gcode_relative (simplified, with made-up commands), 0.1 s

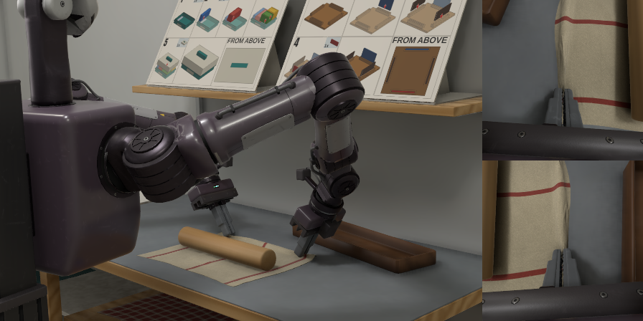R 549 -197 16, 12 52 -85, 98 -22 1, 2. L 602 40 17, -11 -52 -85, -98 22 -1, 2. Base. Camera -883 -1075 521, 80 58 -18, 58 -81 -4

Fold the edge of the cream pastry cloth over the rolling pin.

T1 G91 G1 X-1.5 Y0.4 Z5.8 A0.0 B0.0 C0.0 S3.9
T2 G91 G1 X-1.9 Y0.0 Z5.9 A0.0 B0.0 C0.0 S4.4
